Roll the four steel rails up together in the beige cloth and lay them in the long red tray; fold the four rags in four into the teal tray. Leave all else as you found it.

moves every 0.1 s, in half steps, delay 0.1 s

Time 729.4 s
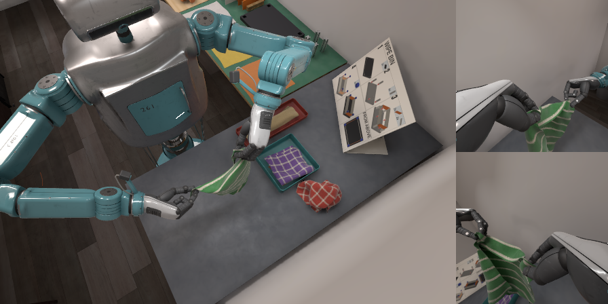C564 R468669305567540562568499427000t515540623i517554624m507545563e350629295 L501645325450586489479501598000t516456622i520443625m504448623e547644410

R494454499477500526500 L519514512501494503500
R493454500476500527500 L520514510499494502500
R493452500474498526500 L520514510500494500500
R496452500475498525500 L520514513502494501500
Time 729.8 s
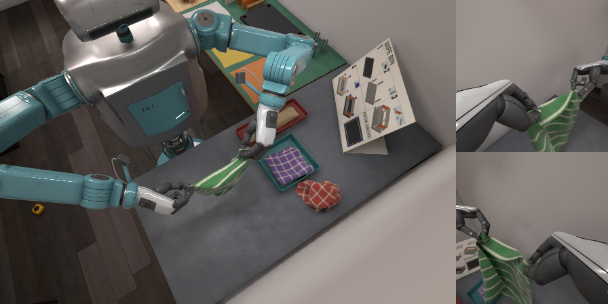C564 R466660304557561554569500427000t515540623i517554624m507545563e357600302 L505648327450585486475501597000t516456622i520443625m504448623e548646415

R496454500477498526500e519426552 L519514512
R494456501477500526500e512446545 L520514510499496502500
R496470500483500515500e507466530 L513510506500496500500
R498488499494500506500e503486514
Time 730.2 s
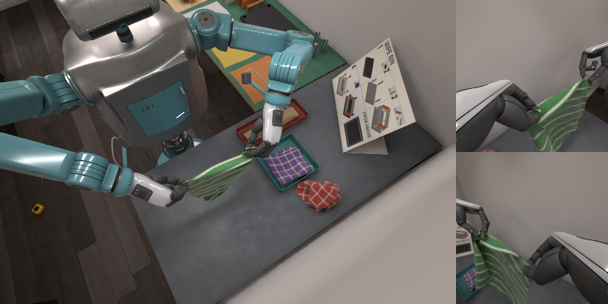C564 R464651304544579542570500428000t515540623i517554624m507545563e361584313 L509651329449585485472500596000t516456622i520443625m504448623e549647420

R499500497499500502500e502500501
hold
hold
R499498502
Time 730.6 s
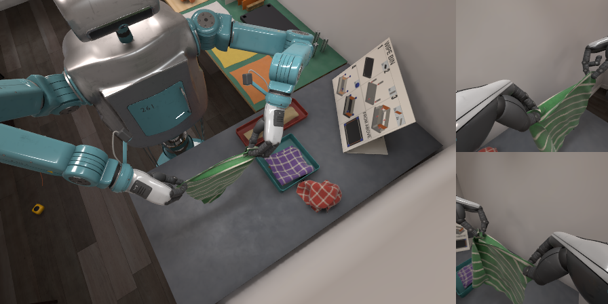C564 R464650303542582540569500428000t515540623i517554624m507545563e362582315 L510652329450585485471500596000t516456622i520443625m504448623e549647421

L502500501
hold
R500500500
hold
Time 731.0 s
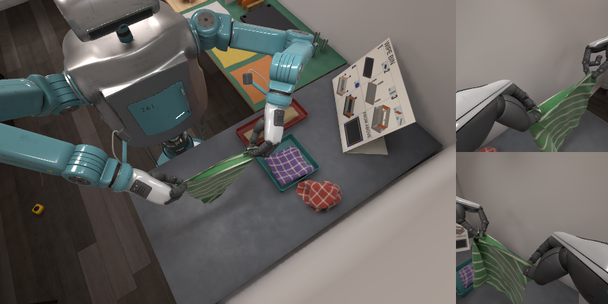C564 R464650304542582540569499428000t515540623i517554624m507545563e362582315 L510652330450585485471500596000t516456622i520443625m504448623e549647421

hold
hold
hold
hold
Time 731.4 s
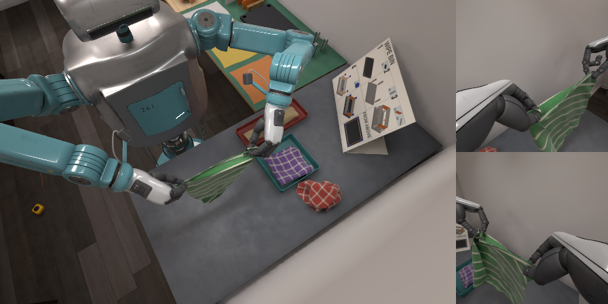C564 R464650304542582540569499428000t515540623i517554624m507545563e362582315 L510652330450585485471500596000t516456622i520443625m504448623e549647421

hold
hold
hold
hold
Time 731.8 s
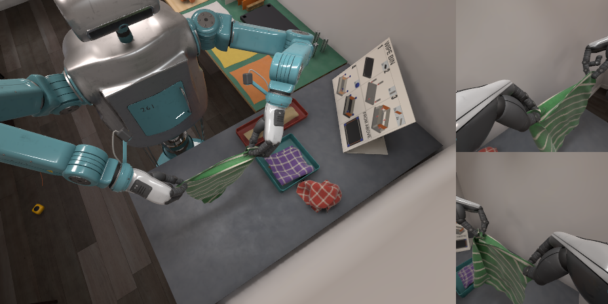C564 R464650304542582540570499428000t515540623i517554624m507545563e362582315 L510652330450585485471500596000t516456622i520443625m504448623e549647421

hold
hold
L495520497496498510500
L490540494493496519500
L488550493492496524500
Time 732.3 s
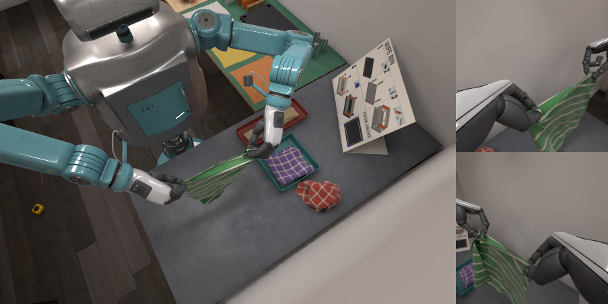C564 R464650304542582540569500428000t515540623i517554624m507545563e362582315 L509656329444581482469500595000t516456622i520443625m504448623e549650423

L488548493492498524500
L486548492492498524500e495528527
L487550490492496524500
L487550490492496524500
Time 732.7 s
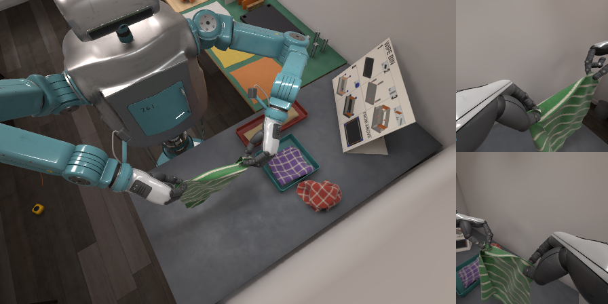C564 R464650304542582540569499428000t515540623i517554624m507545563e361582315 L506666327432569477468500595000t516456622i520443625m504448623e548657429

L486550492491496522500
L486550492491498522500
L488546493493498522500
L493530496496498514500
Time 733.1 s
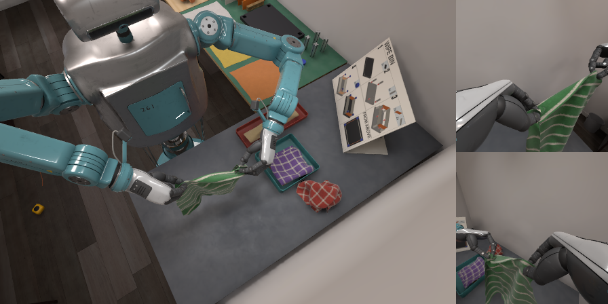C564 R464650304542582540570499428000t515540623i517554624m507545563e362582315 L502676325422555472466500594000t516456622i520443625m504448623e545665432

hold
hold
L500500500
hold
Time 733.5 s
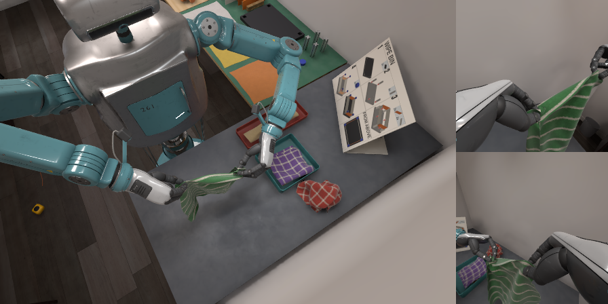C564 R464650304542582540570499428000t515540623i517554624m507545563e362582315 L502677325421553471465500594000t516456622i520443625m504448623e544666432

hold
Lt502483492i500516493m500504498
L500502500t500492497i500510496m500500499
L502502501t499506501i500499499m500492501
